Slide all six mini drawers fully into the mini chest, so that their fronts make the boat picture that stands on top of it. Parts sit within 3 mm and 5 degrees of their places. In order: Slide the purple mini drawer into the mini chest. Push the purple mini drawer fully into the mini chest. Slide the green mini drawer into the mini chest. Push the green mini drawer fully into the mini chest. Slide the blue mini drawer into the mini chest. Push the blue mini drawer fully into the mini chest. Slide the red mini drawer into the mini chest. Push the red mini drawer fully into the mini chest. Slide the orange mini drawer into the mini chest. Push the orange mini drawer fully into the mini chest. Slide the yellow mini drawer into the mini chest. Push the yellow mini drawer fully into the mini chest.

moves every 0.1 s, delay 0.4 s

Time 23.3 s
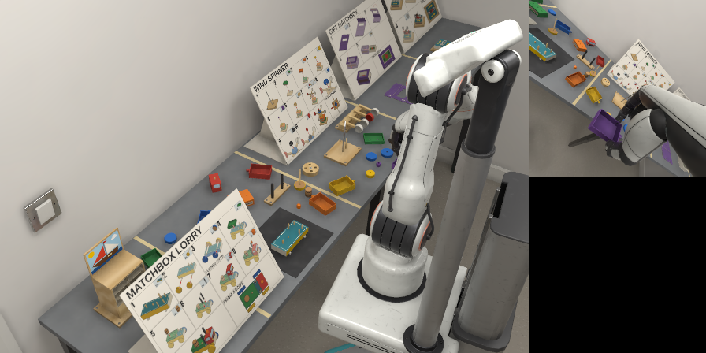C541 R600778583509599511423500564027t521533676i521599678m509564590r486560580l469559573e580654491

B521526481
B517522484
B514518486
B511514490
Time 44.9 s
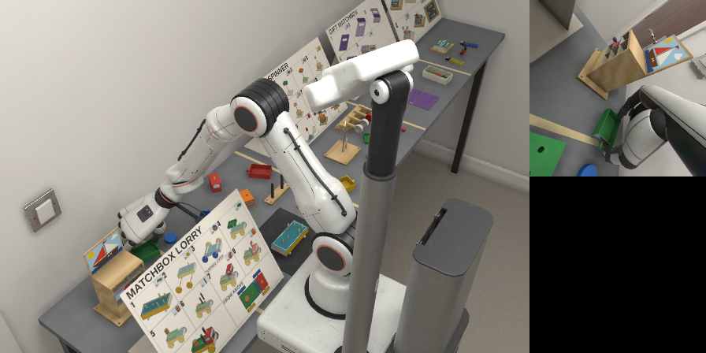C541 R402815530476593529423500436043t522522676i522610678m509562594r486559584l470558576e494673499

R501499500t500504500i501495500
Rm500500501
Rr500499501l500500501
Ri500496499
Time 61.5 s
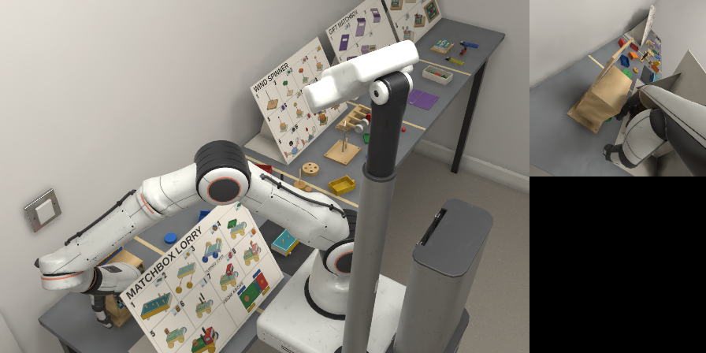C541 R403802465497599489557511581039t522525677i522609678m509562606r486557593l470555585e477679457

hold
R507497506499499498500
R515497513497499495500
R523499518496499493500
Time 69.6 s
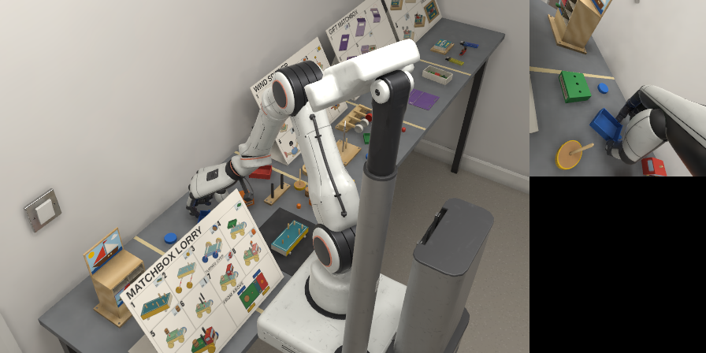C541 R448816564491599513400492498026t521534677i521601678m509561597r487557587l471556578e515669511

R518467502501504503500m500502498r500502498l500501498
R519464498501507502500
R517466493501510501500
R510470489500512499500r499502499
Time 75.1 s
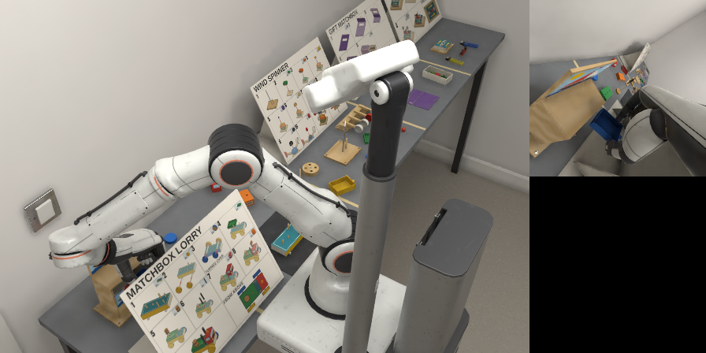C541 R423787479533594493538494592027t521534677i521601678m509564591r485561580l469559573e482674461

R501498503503502504500
R500502500505503507500
R498505500506504509500
R496505500506505510500
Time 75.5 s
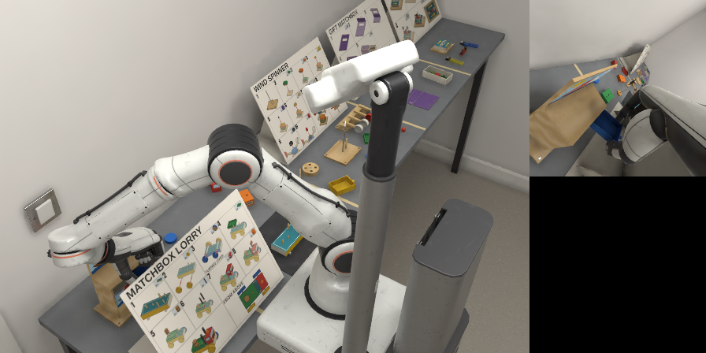C541 R421787481531595494538493592027t520534676i521601678m509564591r485561580l469559573e482674461

R498503500504504506500
hold
hold
R496500503500501501500t502505499i501495499
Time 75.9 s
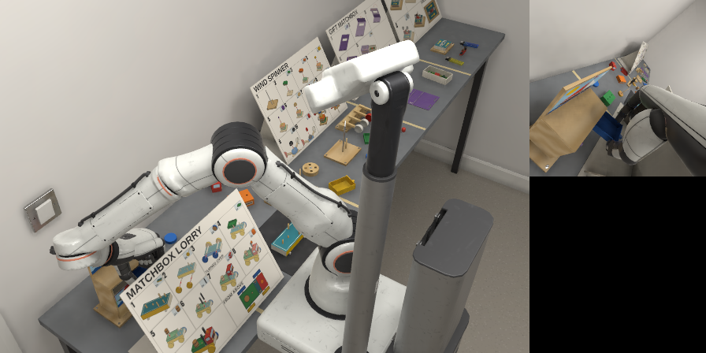C541 R420788482521598499544491589027t520534676i521601678m509564591r485561580l469559573e484673461

R492500506501502502500t500502500i500498500
R491500508t500499500i500501500
R492500507t499499500i500502500
R494499505t500498500i500502500
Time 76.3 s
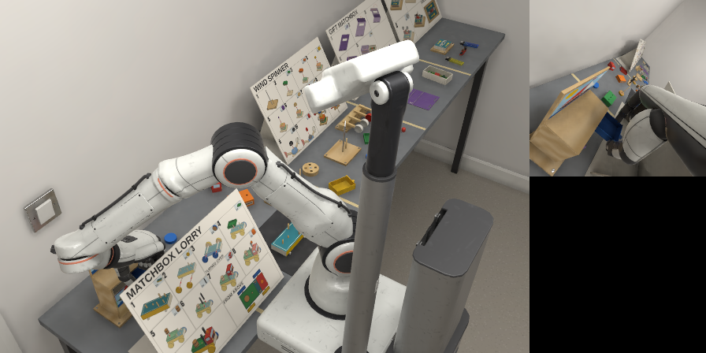C541 R419789482517599501547491588027t520534676i521601678m509564591r485561580l469559573e484673460

R497499504500501501500t500498500i500502500
R502499501497503500500t500493500i500505500m500499502r500499502l500499502
R507500499494506499500t501493500i500506500m500499507r500497504l501498505
R509500498492507499500i500504500m500498510r501496506l500498504
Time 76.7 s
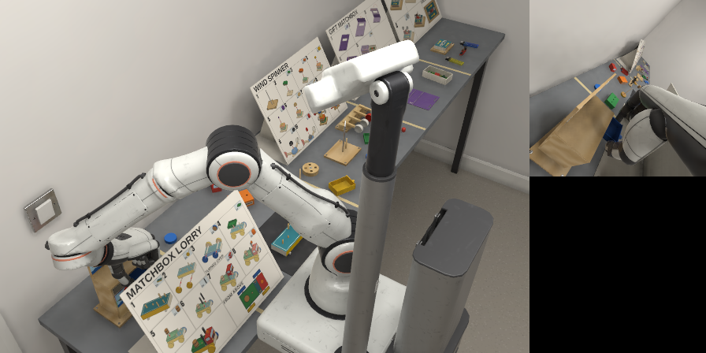C541 R414789485516599502548491587029t520532677i521603678m509564591r485561580l469559573e481675461

R509499497492506499500m500499510r500498509l502497505
R511500491493504496500t501499500m500500507l501497504
R512502483494502494500m500500504l501498504
R505503478496500494500m500500503r500500503
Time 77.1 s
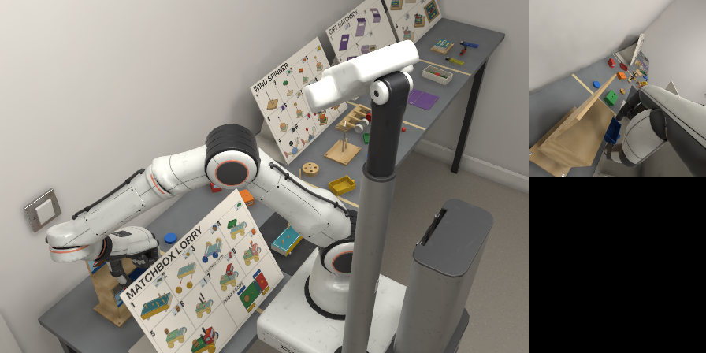C541 R415790484517598495553495584038t520526677i521608678m509562595r486558584l469557576e480675463

R496503477497500496500l501501502
R491502482498500498500r500500502
R491500490499500500500l500501502
R491498498502500505500
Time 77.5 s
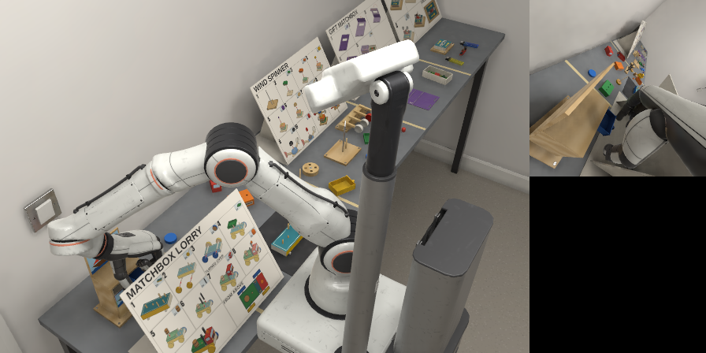C541 R419790479522596485558500582039t521525677i521609678m509562604r486557592l470554582e480676464

R491498505506500509500
R491497507508500511500
R493497507508500511500
R494497506507500510500
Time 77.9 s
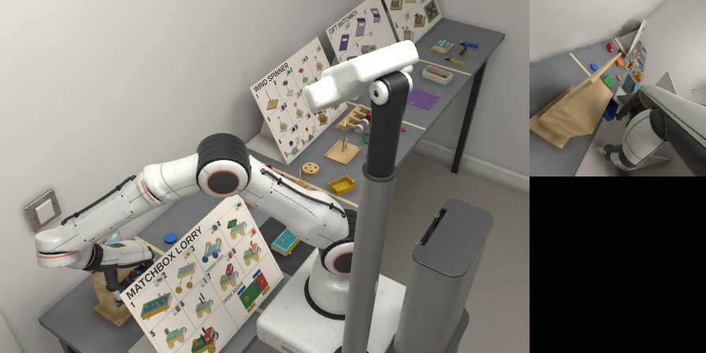C541 R416791472525596484558499582039t522525677i521609678m509562606r486557594l470555584e476680461

R496498505506500509500
R497498503506500508500
R499498502506500507500
hold
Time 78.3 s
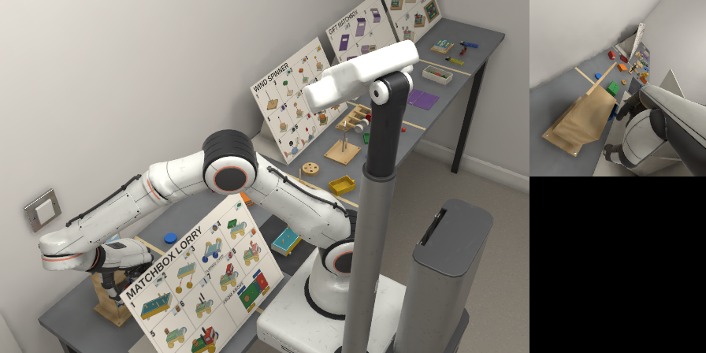C541 R411791475509599494558499582039t521525677i521609678m509562606r486557594l469555584e479677460

hold
hold
R503491505499501500500
R506482510498502500500
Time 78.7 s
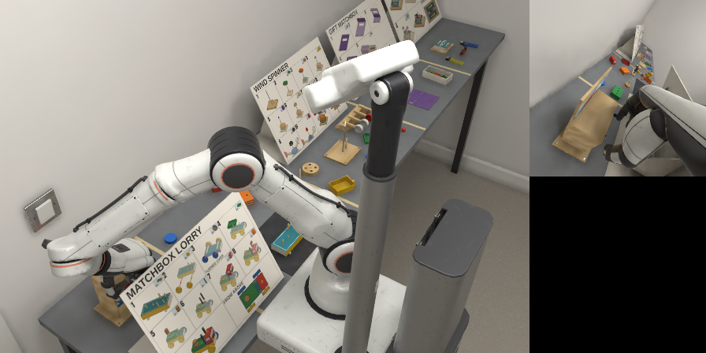C541 R409790477498600502558499582039t521525677i521609678m509562606r486557594l469555584e482674459

R509476515497504500500
R511476519496507499500
R514479527495511500500
R517483533495514500500
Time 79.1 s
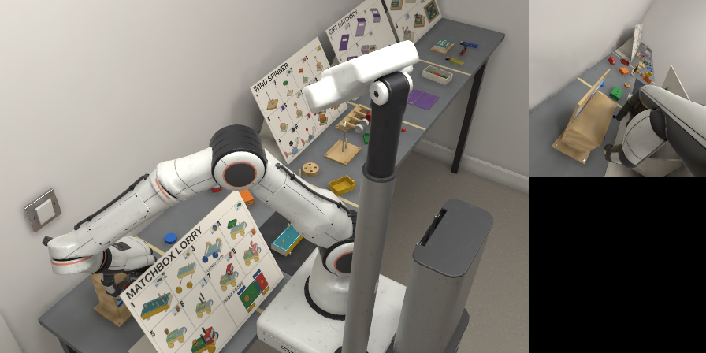C541 R409788478497600502559500581039t522525677i521609678m509562606r486557594l469555584e484673459

R520489536495516500500
R522494535496518500500
R524498535496519500500
R524500533496519501500
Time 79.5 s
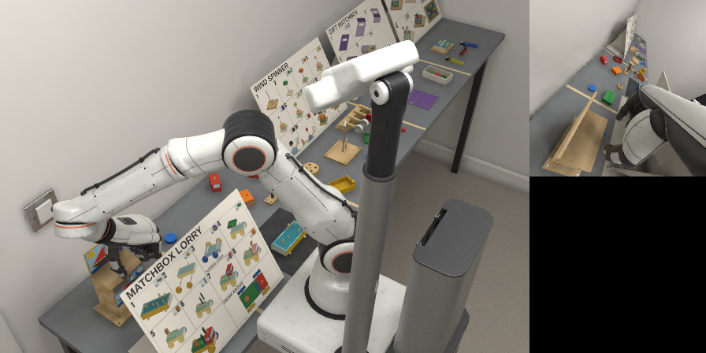C541 R414779487497600495569505572039t521524677i521609678m509562606r486557594l469555584e489669465

R524502532497519501500
R525503532497519500500
R524503531497518500500
R524504531497518500500
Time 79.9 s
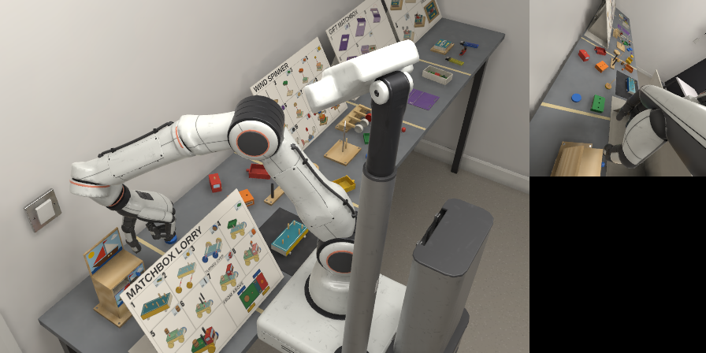C541 R422777503494599489586510551039t522524677i521609678m509562606r486557594l469555584e493666473

R524504532497519501500
R523505532497519501500
R523505533497518501500
R522505534497518501500
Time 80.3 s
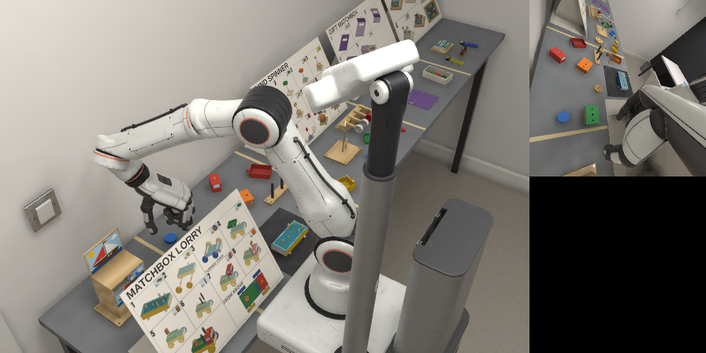C541 R431778517490599487596513523039t521524677i521609678m509562606r486557594l469555584e495666481

R522506534497519501500
R521506534498519501500
R522506534498519501500
R521506533497518501500
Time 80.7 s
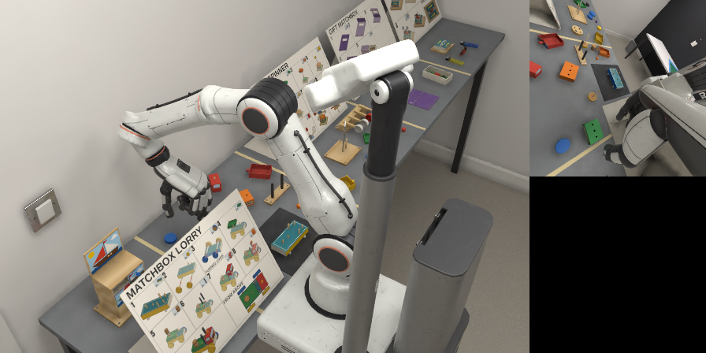C541 R440781531484598485599515494039t521524677i521609678m509562606r486557594l469555584e498667490

R522507534497518502500
R522507534498518502500
R521507534498518502500
R520507534498519502500
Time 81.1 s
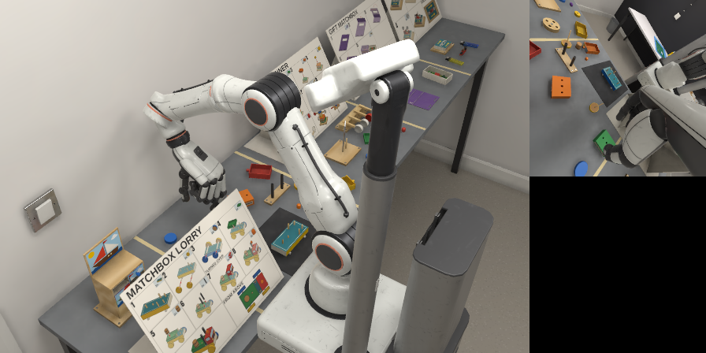C541 R448784546479597486592516465039t521524677i521609678m509562606r486557594l469555584e500669500

R519508534498519502500
R519507535498519502500
R517508534498518502500
R516509536498519502500
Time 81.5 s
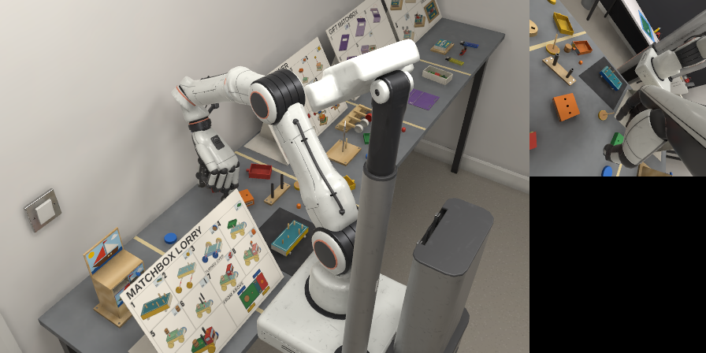C541 R456787562473595489578515440039t521524677i521609678m509562606r486557594l469555584e503674511

R515509536498519502500
R514509537498519502500
R514509535498518501500
R514509536498518502500
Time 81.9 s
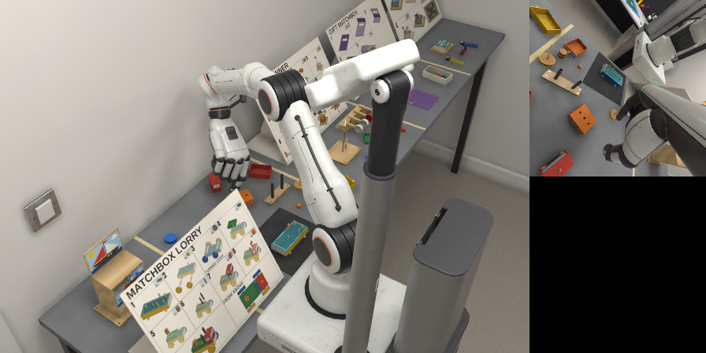C541 R463791578468594493557513419039t521524677i521609678m509562606r486557594l469555584e507681523

R514508536498518502500
R514508534499518502500
R512507530499517502500
R511506527499515502500
